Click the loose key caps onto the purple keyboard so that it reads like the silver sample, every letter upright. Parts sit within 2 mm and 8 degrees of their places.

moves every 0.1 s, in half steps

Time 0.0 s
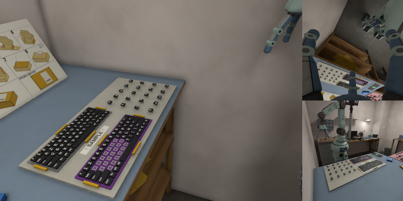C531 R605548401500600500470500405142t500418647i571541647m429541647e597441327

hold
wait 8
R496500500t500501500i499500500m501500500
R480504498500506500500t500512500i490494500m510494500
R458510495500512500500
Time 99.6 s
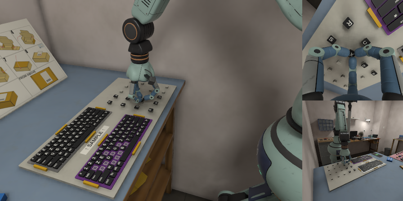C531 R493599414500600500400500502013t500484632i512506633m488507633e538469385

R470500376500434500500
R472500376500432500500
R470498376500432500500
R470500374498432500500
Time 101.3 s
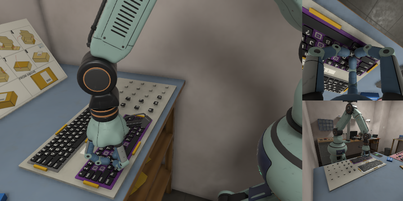C531 R477603346500600500467500406013t500484632i512506633m488507633e528470352

Rt500503498i495498496m504497497
Rt500501499i498499499m501499499
Rt500499500i501501500m499501500
Rt500497500i503502500m497502500
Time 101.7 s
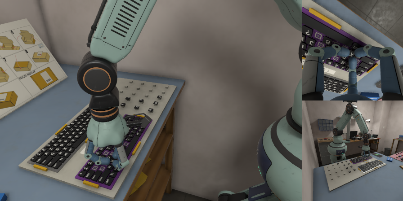C531 R477603346500600500467500406014t500484632i512507633m487507633e528470352

Rt500494500i505503500m495503500
Rt500496500i506503500m495503500
hold
hold
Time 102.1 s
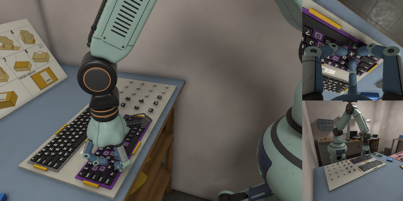C531 R477603346500600500467500406026t500479632i518510633m482510633e528470352

Ri501501500
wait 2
R500496500
R502490502
R510490503501500492500
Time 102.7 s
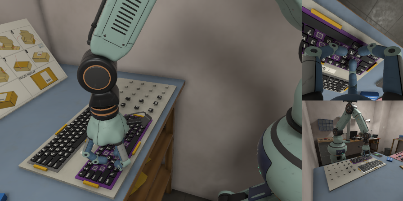C531 R478602347501600500467501406026t500479632i518511633m482511633e528469352

R517492506504500484500
R521496508504500480500
R519500506504500480500
R514516504
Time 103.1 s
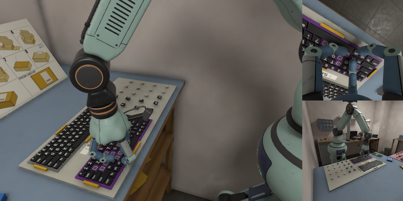C531 R482601348513599503467507406026t500479632i518511633m482511633e527471352

R504528500500500496500
R500520500
Rm498501503
Rm497501505
hold
R504508502m496502506
